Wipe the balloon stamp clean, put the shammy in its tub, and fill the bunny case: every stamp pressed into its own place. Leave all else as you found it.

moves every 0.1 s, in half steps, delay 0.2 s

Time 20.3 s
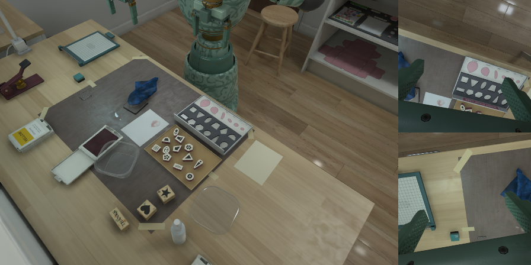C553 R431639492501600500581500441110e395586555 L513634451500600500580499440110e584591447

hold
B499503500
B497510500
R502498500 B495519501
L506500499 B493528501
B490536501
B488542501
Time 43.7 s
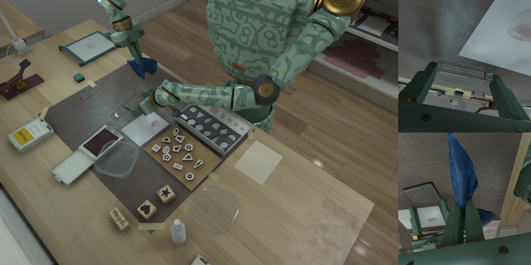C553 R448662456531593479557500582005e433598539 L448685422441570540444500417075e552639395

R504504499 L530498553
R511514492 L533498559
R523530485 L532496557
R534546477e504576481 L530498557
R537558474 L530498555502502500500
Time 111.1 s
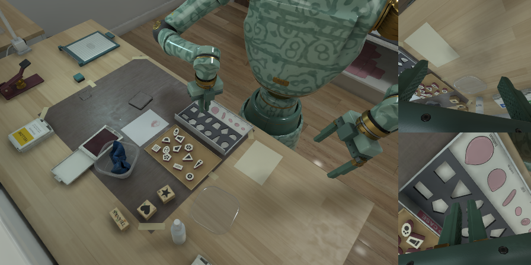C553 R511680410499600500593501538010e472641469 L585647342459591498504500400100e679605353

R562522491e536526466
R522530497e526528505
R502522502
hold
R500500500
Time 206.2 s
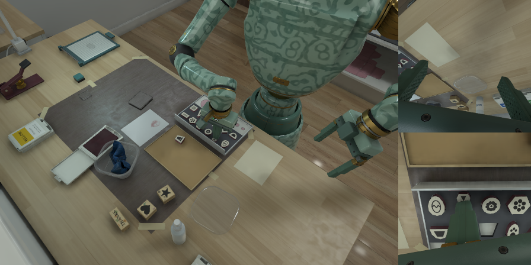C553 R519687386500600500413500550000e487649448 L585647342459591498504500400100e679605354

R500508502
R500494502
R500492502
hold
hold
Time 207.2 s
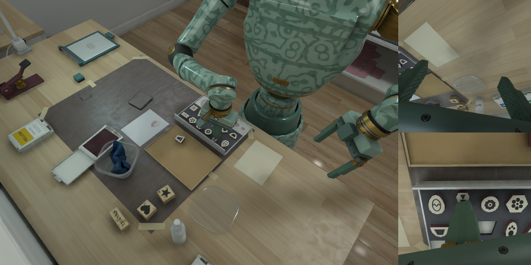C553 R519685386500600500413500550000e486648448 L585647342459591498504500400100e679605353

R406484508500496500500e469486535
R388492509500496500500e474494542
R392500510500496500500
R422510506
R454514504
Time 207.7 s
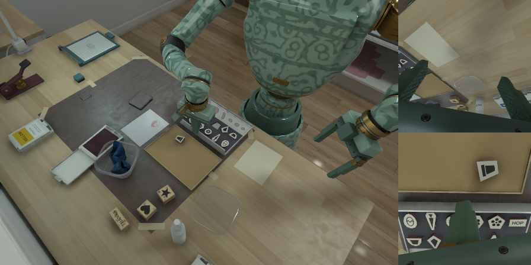C553 R498681387500600500412500547000e479644453 L585647342459591498504500400100e679605354

R482510502
R496504501
hold
hold
R500498502500498500535
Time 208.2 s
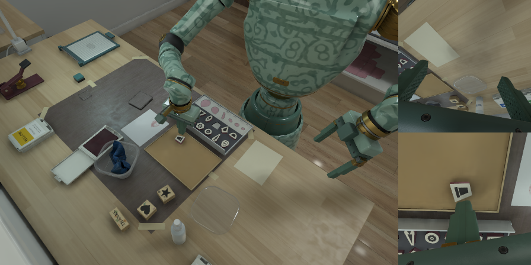C553 R489683388500600500412500547000e478644457 L585647342459591498504500400100e679605354

hold
hold
R502500500
R500500498
R496502491
R492506483
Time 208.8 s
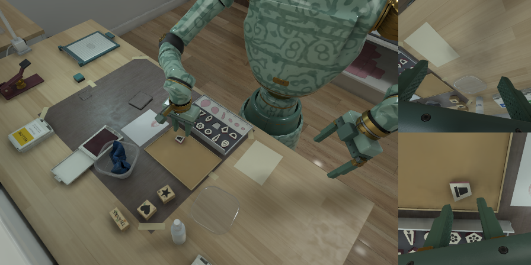C553 R489683388500600500411500546035e478644457 L585647342459591498504500400100e679605353

R490512482
R491514486
R496516491498502500500
R498516498
R500510500
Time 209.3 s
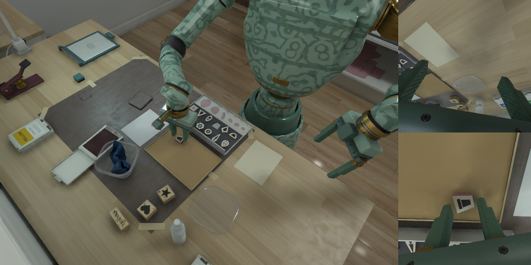C553 R487685384501600500411500546035e480645454 L585647342459591498504500400100e679605353

hold
hold
hold
R500498502500500502483
Re506506499
R500500502500500500500
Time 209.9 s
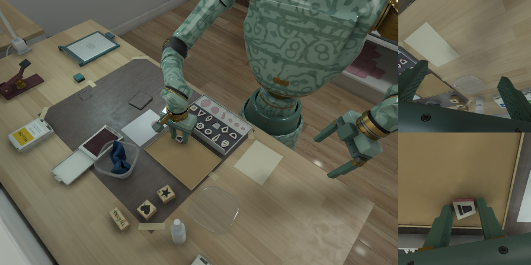C553 R487688384500600500412500547035e481646454 L585647342459591498504500400100e679605354

hold
R500490500
R500474500
R507464505500512500490
R521462512500532498500
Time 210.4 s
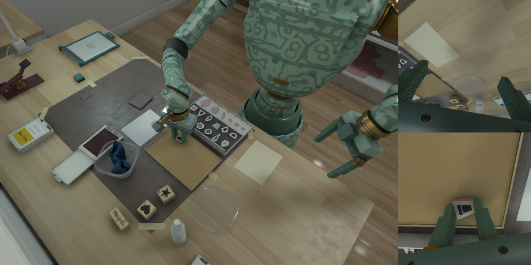C553 R487687384500600500412500547026e482647454 L585647342459591498504500400100e679605353

R532472518500550498500
R539486522502562498500
R544496524502568498500
R544500524500570498500e493494508
R543500522500570500500e495496505
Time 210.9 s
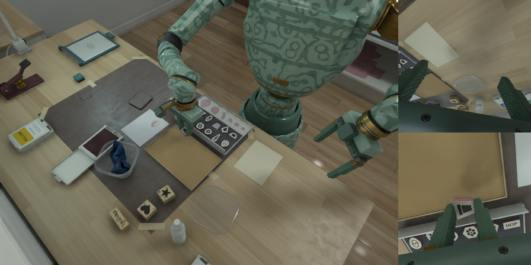C553 R493679387500600499432500573026e476641455 L585647342459591498504500400100e679605353

R545500521502570498500e494494501
R544500524502570498500e494492501
R544500524500568498500e494492501
R544500524500570500500e495492497
R544500524500570498500e497494495
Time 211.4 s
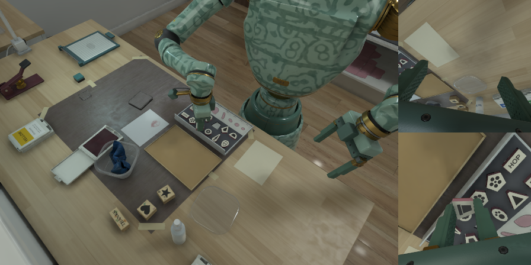C553 R506680394500600500498500600026e474639457 L585647342459591498504500400100e679605354

R543500522500570498500e496494493
R543500522502570498500e500494490
R537508519502558498500
R523522512500536500500
R509524506500516500500
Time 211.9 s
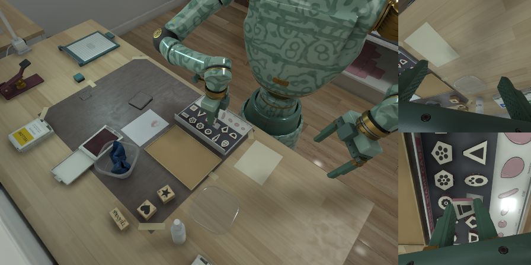C553 R518680400500600500558500581026e474638455 L585647342459591498504500400100e679605354

hold
hold
R500498500
hold
R502504500
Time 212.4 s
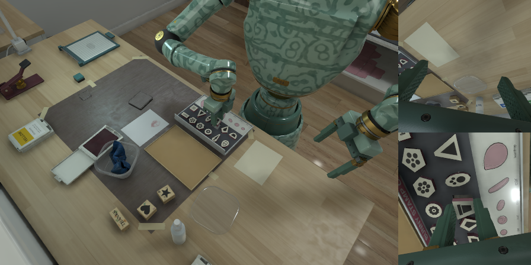C553 R520684401500600500567500574026e475640456 L585647342459591498504500400100e679605354

R502514498
R500520498
R500520500
R500518500
R500520500
R500520500
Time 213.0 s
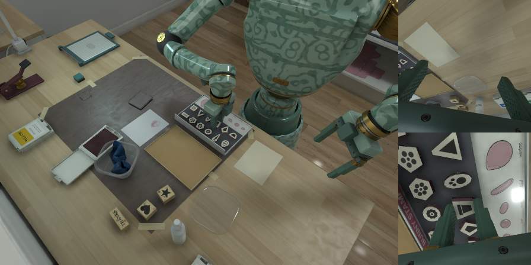C553 R520687400500600500567500574026e476642457 L585647342459591498504500400100e679605354

R500518502
R500514502
R500506502
R500502502
hold
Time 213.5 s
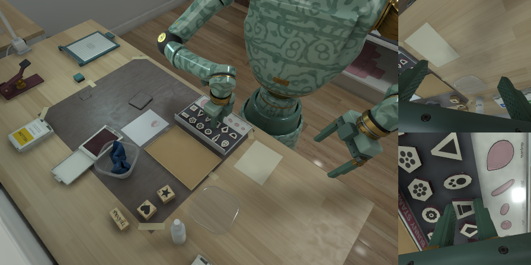C553 R520688400500600500567500574026e476642457 L585647342459591498504500400100e679605354

hold
hold
hold
R500500500
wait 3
R500500502500500500510
R500500502500500500504
hold
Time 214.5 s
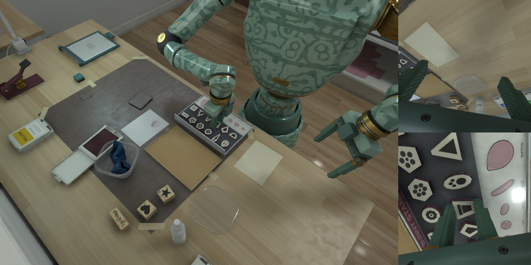C553 R520688400500600500567500574026e476642457 L585647342459591498504500400100e679605354

R500498500
hold
R500498500
R500492502
R500478502
R500468502
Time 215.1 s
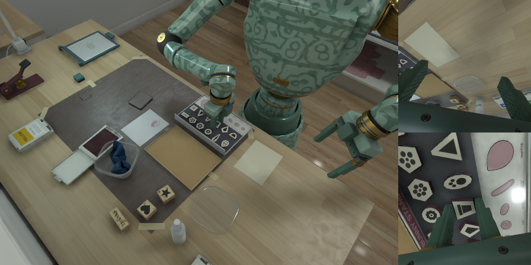C553 R520688400500600500567500574030e476642457 L585647342459591498504500400100e679605354

R500466500
R500470500
hold
R502496502
hold
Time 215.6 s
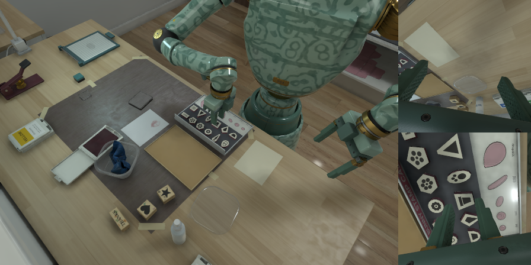C553 R520680400500600500567500574030e473637454 L585647342459591498504500400100e679605354

hold
R500484502500504500540
R501464504500510500540
R500448510502530502540
R502440518505552505540
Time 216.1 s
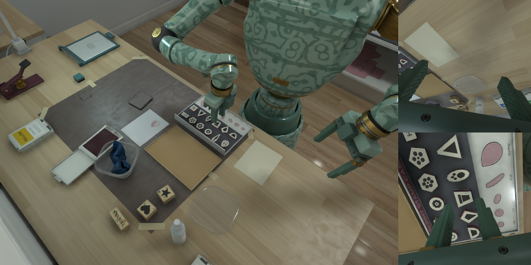C553 R520677401500600500569500573047e473636453 L585647342459591498504500400100e679605354

R503444524509566504538e476434472
R503452524511570502500e481438479
R503456524511570502500e483440485
R503458526511572502500e484442491
R505460525510572500500e483446497
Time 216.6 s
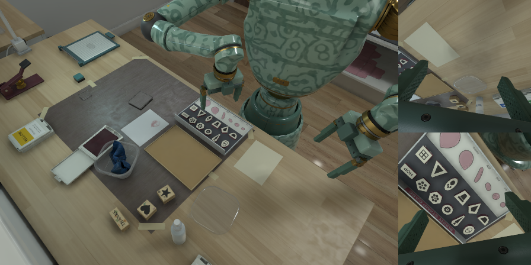C553 R521663405498600507596500528109e467620447 L585647342459591498504500400100e679605354

R507458523510570498500e484450503
R507458523509570496500e484454512
R507460523509568496500e485458517
R506468519507556496500
R504476511505540497500
